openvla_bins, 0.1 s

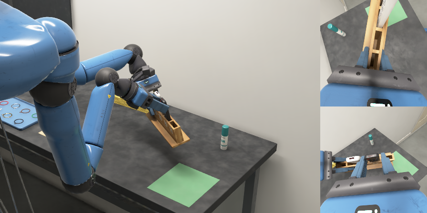R 3 -5 1784, 75 36 56, 39 45 -81, 43. L -12 14 1941, 40 92 -1, -90 39 -21, 30. Camera 1073, 2 -88 -47

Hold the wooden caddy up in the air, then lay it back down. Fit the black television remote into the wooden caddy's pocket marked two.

123 126 124 128 128 128 141 128 128 128 128 128 128 0
